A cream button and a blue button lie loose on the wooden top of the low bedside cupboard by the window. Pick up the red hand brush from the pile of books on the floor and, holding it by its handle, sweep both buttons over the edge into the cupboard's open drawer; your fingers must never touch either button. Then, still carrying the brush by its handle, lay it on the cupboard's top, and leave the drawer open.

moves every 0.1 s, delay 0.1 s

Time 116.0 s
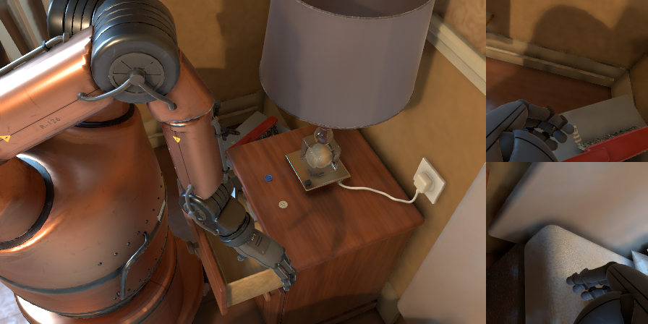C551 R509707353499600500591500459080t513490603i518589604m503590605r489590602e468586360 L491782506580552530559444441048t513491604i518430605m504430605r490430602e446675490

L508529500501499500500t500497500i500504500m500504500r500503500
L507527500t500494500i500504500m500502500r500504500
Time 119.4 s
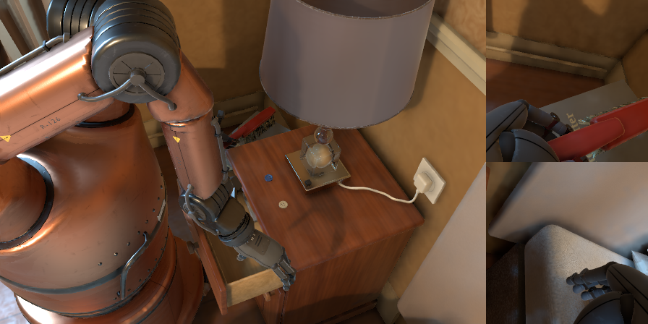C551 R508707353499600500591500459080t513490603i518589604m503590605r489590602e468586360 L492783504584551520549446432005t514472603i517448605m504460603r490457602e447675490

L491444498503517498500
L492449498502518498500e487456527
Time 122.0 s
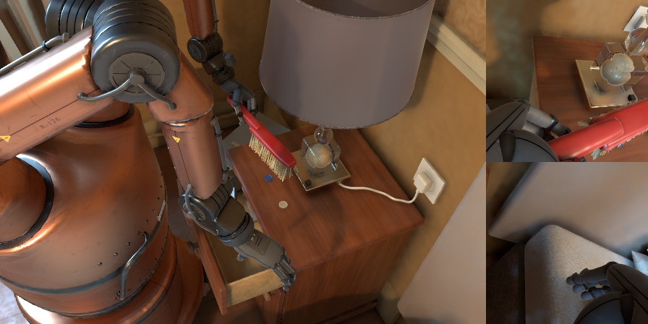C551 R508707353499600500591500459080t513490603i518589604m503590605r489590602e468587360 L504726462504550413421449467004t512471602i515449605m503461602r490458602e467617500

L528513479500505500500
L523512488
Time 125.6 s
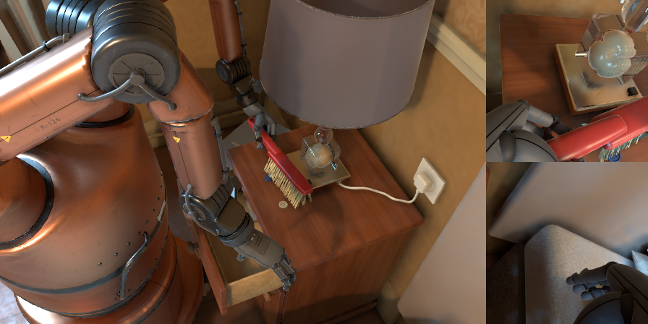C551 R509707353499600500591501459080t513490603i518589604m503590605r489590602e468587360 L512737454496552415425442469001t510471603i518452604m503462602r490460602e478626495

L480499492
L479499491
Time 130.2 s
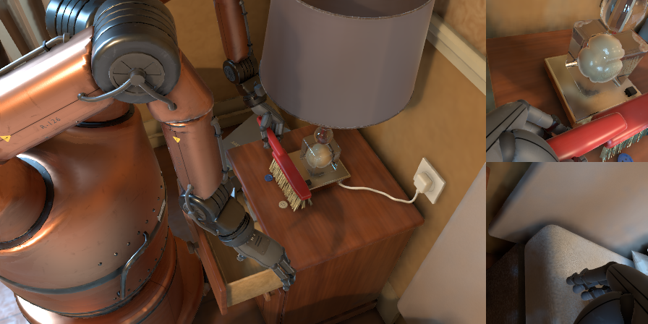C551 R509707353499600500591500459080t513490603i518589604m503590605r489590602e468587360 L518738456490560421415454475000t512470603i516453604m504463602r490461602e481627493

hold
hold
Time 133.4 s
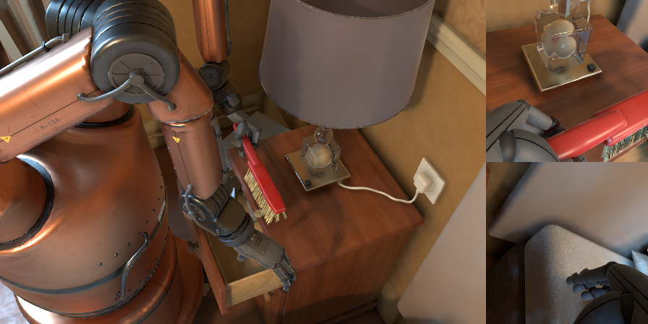C551 R508707353499600500591500459080t513490603i518589604m503590605r489590602e468587360 L505733444488565425414456475000t512470603i515455604m504464603r490461602e474623497

L520507498
L511510498
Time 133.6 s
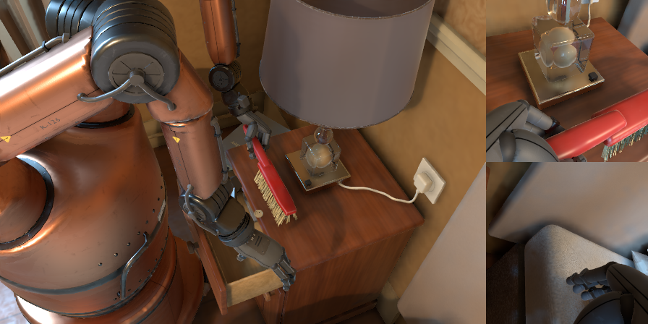C551 R509707353499600500591500459080t513490603i518589604m503590605r489590602e468587360 L510735443488565425414456475000t512470603i515455604m504464603r490461602e475625497

L504510499
L501508500
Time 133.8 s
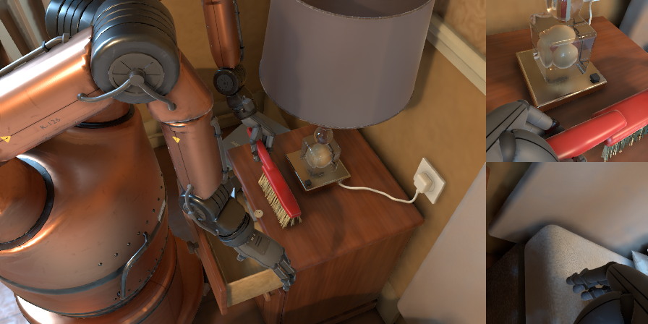C551 R508707353499600500591500459080t513490603i518589604m503590605r489590602e468587360 L511737443488565425414456475000t512470603i515455604m504464603r490461602e476627496

hold
hold
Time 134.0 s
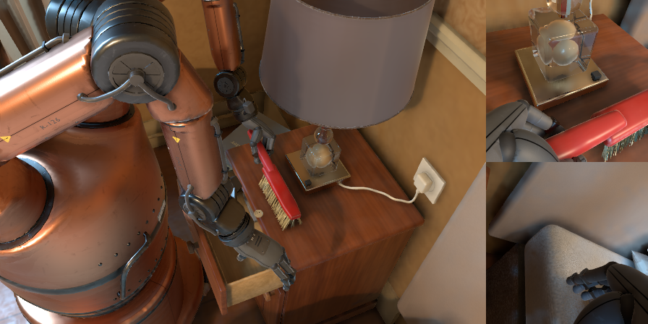C551 R508707353499600500591500459080t513490603i518589604m503590605r489590602e468587360 L511738443488565425414456475000t512470603i516455604m504464603r490461602e476628496

hold
L493500497500500499500t499488496
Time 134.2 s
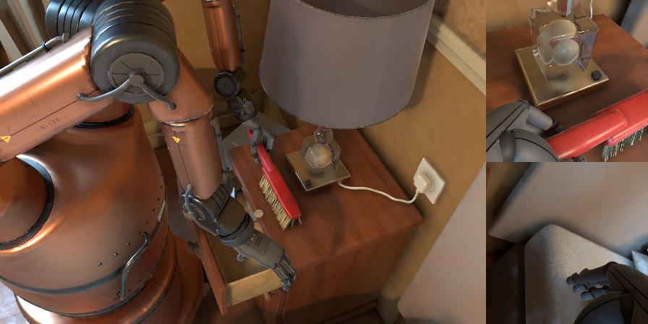C551 R508707353499600500591500459080t513490603i518589604m503590605r489590602e468587360 L511738443488565425414456475000t512470603i516455604m504464603r490461602e476628496

L487500494501500498500
L482500492502500497500
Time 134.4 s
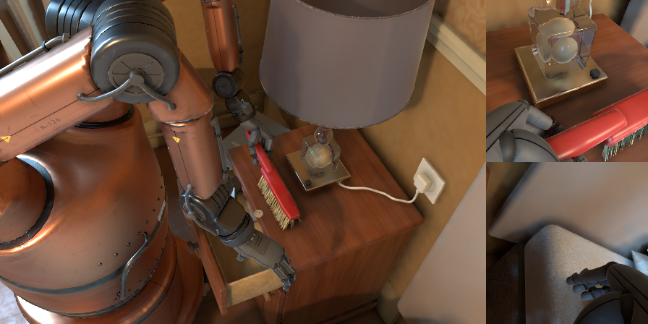C551 R508707353499600500591500459080t513490603i518589604m503590605r489590602e468587360 L508739442489565425413457475000t511470603i516455604m504464603r490461602e476628496

L479500492502500497500
L478500492
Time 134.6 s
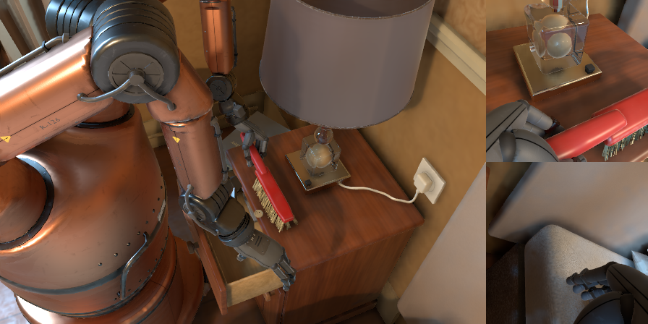C551 R508707353499600500591500459080t513490603i518589604m503590605r489590602e468587360 L504739440491567426412459474000t511470603i516456604m504464603r490461602e477628495

L478500491
L479500491
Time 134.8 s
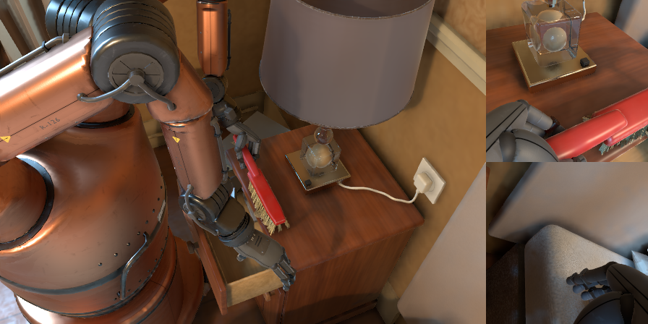C551 R508707353499600500591500459080t513490603i518589604m503590605r489590602e468587360 L499739439491567426412460474000t511470603i516456604m504464603r490461602e477628495

L479500491
L482500493t499493498i501508497m499500500
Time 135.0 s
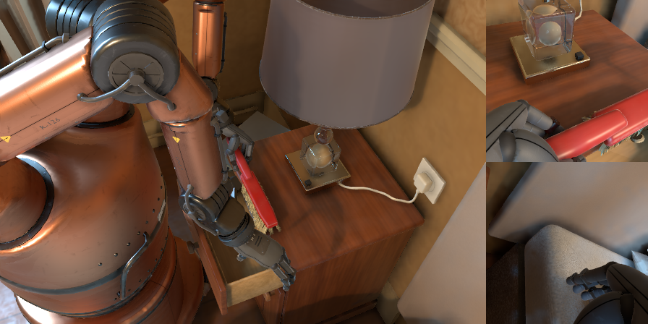C551 R508707353499600500591500459080t513490603i518589604m503590605r489590602e468587360 L495739437491567426412460474000t511469603i516456604m504464603r490461602e477629495

L486500494t499498500i502504499m499499501
L493500497
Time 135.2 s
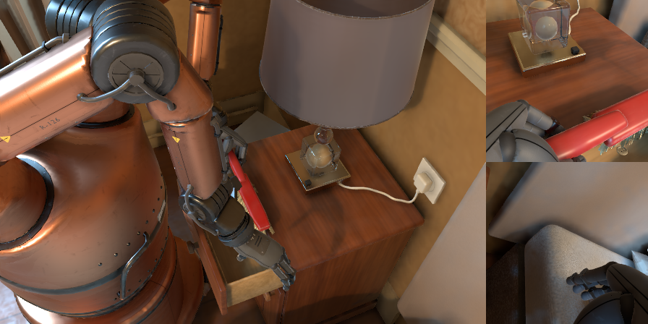C551 R508707353499600500591500459080t513490603i518589604m503590605r489590602e468587360 L492739435491567426412460474000t511470603i517455604m504463603r490461602e476630496

L498499499t500494499i501506499
Lt501491498i500507498m500501500
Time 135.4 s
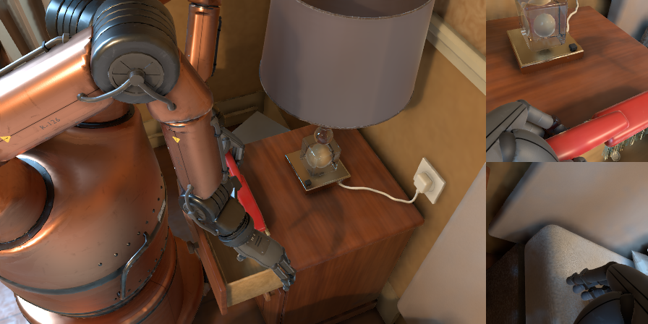C551 R508707353499600500591500459080t513490603i518589604m503590605r489590602e468587360 L491739435491567427412460474000t511471604i518454605m503463604r490461602e477630496

Lt502490497i499509497m500502499
Lt502489496i499511495
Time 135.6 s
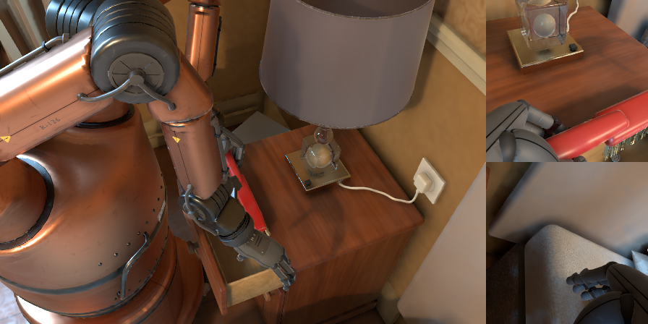C551 R508707353499600500591500459080t513490603i518589604m503590605r489590602e468587360 L491739435491567427412460474000t512470603i518453605m503463604r490461602e477630496

L500497500499500500500t502486495i499513494m501503498
L501492500498499502500
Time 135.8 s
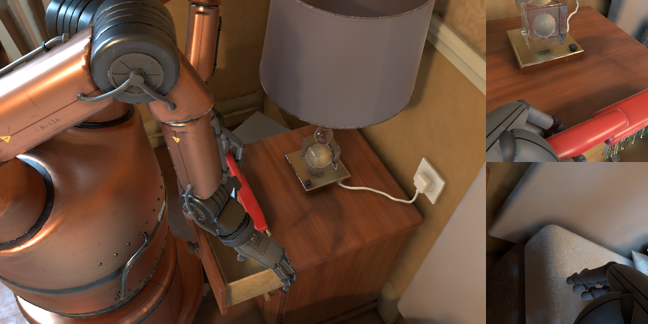C551 R508707353499600500591500459080t513490603i518589604m503590605r489590602e468587360 L491739435491567426412459474000t512469603i518455604m503463603r490461602e477630496

L506488502498498504500i499511496
L514487506497498505500i499510496
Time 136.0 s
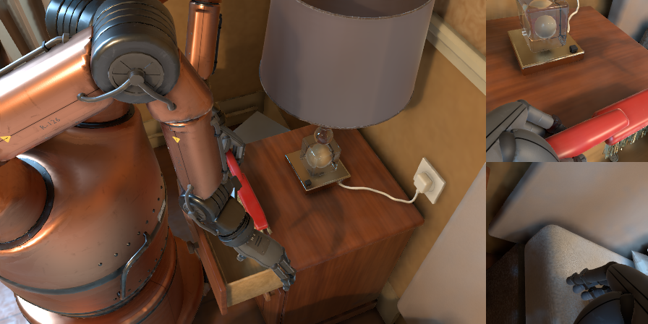C551 R508707353499600500591500459080t513490603i518589604m503590605r489590602e468587360 L492736436490566426414456473000t512469603i518455604m504463603r490461602e477627495

L522489509497499504500
L527493512
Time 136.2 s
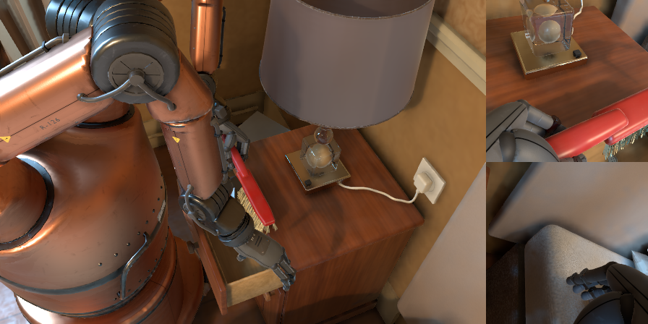C551 R508707353499600500591500459080t513490603i518589604m503590605r489590602e468587360 L497734437488564424416453473000t512469603i517455604m504463603r490461602e477624496

L529497513499500501500
L528501512
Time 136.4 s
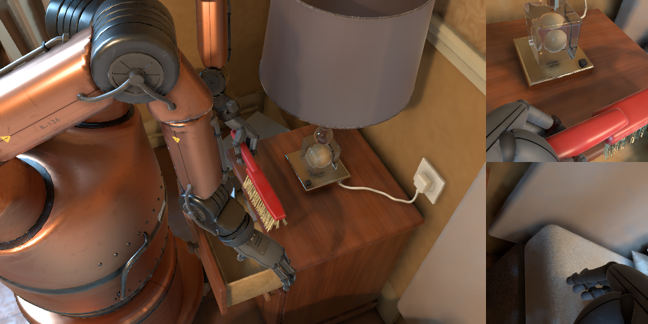C551 R508707353499600500591500459080t513490603i518589604m503590605r489590602e468587360 L503734440487564424416452474000t512469603i517455604m504463603r490461602e476623496

L523504510
L516508506
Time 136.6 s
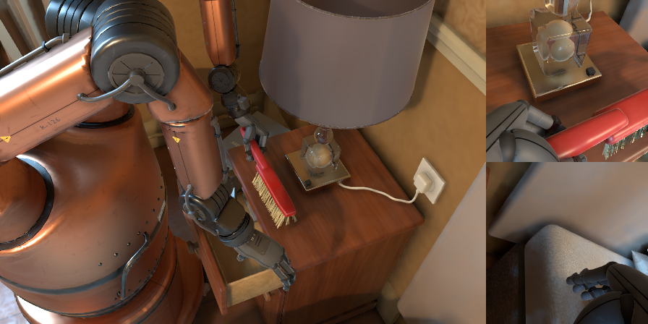C551 R508707353499600500591500459080t513490603i518589604m503590605r489590602e468587360 L508735442487564424416452474000t513469603i517455604m504463603r490461602e474624497

L509510504
L503509501
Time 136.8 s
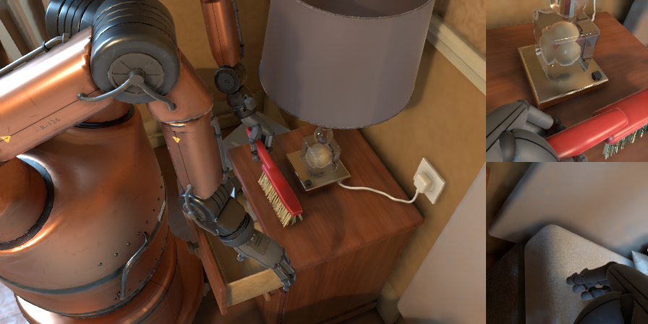C551 R508707353499600500591500459080t513490603i518589604m503590605r489590602e468587360 L511737443487564424417452474000t513469603i517455604m504463603r490461602e474627498

L500506500
hold
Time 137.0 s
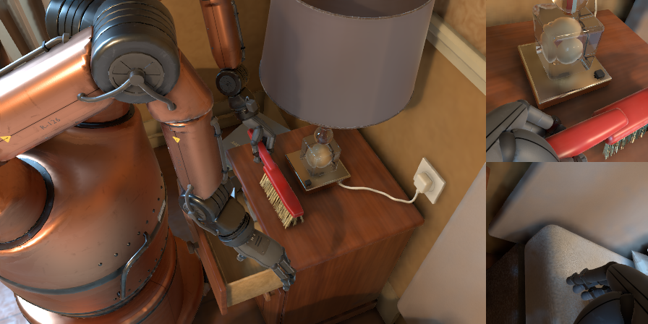C551 R508707353499600500591500459080t513490603i518589604m503590605r489590602e468587360 L511739443487564424416452474000t513469603i517455604m504463603r490461602e473629498

hold
hold
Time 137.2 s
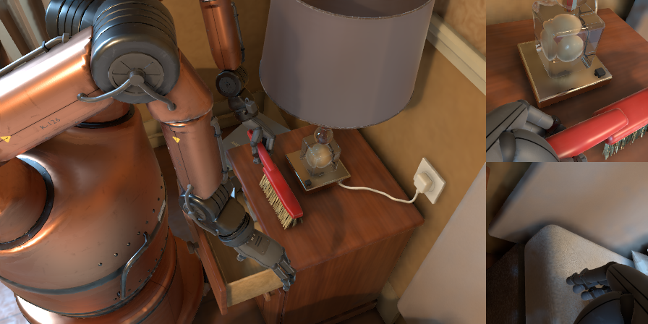C551 R508707353499600500591500459080t513490603i518589604m503590605r489590602e468587360 L511739444487564424416452474000t513469603i517455604m504463603r490461602e473629498

L500499499
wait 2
L500498498
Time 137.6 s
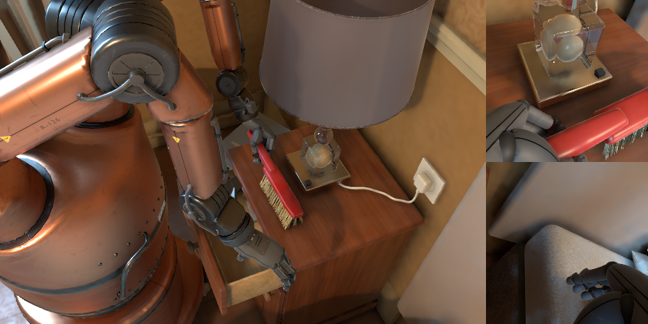C551 R508707353499600500591500459080t513490603i518589604m503590605r489590602e468587360 L511739443487564424416452474000t513469603i517455604m504463603r490461602e474629497

hold
L500499499
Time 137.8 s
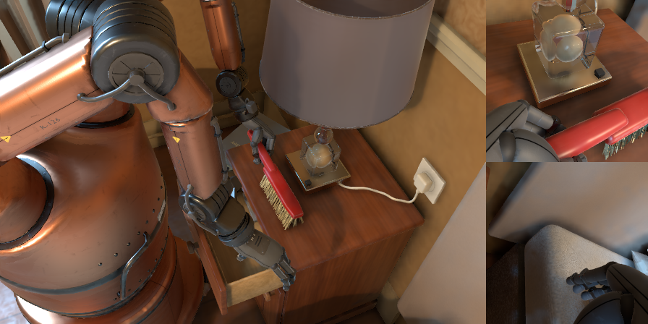C551 R508707353499600500591500459080t513490603i518589604m503590605r489590602e468587360 L511739443487564424416452474000t513469603i517455604m504463603r490461602e474629497

hold
hold
L499500499
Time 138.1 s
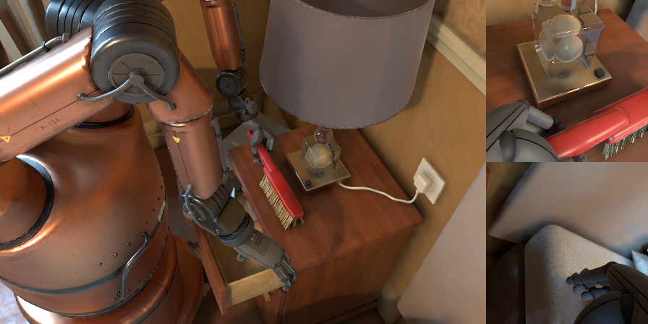C551 R508707353499600500591500459080t513490603i518589604m503590605r489590602e468587360 L511739443487564424416452474000t513469603i517455604m504463603r490461602e474629497

L499502499t500490497i500509497m500502499
Lt500496499i500504499m500501500
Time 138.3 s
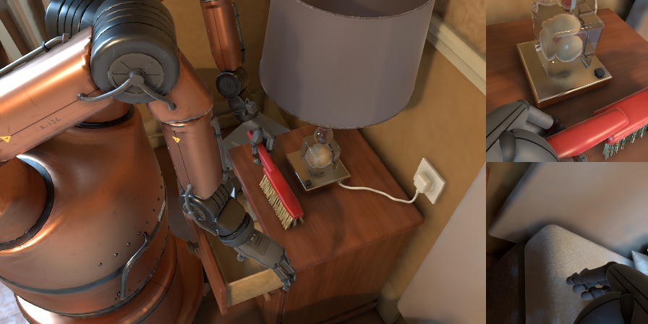C551 R508707353499600500591500459080t513490603i518589604m503590605r489590602e468587360 L511739443487564424416452474000t513469603i518455604m504463603r490461602e474630497

L500501500t500501500i500499500m500499500r500499500
Lt500503500i500497500m500497500r500497500
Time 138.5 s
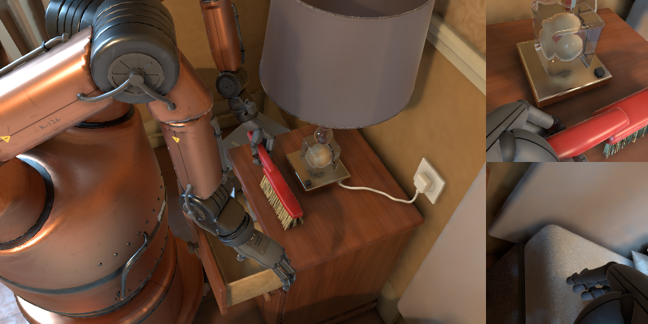C551 R508707353499600500591500459080t513490603i518589604m503590605r489590602e468587360 L511739443487564424416452474000t513471603i518454605m505463604r490461602e474630497

Lt500504500i500495500m500495500r500494500
Lt500516501i500483500m501479502r499476500
